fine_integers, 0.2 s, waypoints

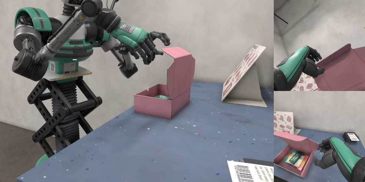R 643 -144 1021, -7 58 -81, 99 14 1, 35, tips 15 22 124, 21 72 126, 4 71 125, -12 72 122, -27 75 109. L 580 99 1035, 89 5 -46, -46 -3 -89, 30, tips 15 -24 124, 21 -69 125, 4 -69 125, -12 -70 121, -27 -73 109. Base. Camera 1057 -743 1089, -57 78 -25, 80 59 1
64340,-14414,102129,-17109,-19795,-5676,3479,1526,2188,12425,2120,7185,12552,370,7149,12514,-1230,7239,12175,-2705,7465,10905,57996,9868,103501,-15901,15015,-9130,2974,1524,-2438,12408,2063,-6905,12527,423,-6920,12494,-1214,-7017,12114,-2700,-7251,10889,0,0,0

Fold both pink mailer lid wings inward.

64355,-14352,102140,-17112,-19797,-5670,3459,1541,2235,12442,2124,7178,12554,366,7160,12517,-1234,7189,12178,-2712,7451,10905,57996,9915,103480,-15905,15010,-9137,2974,1519,-2430,12407,2115,-6843,12480,366,-6988,12491,-1217,-7012,12117,-2707,-7233,10889,-880,1505,189
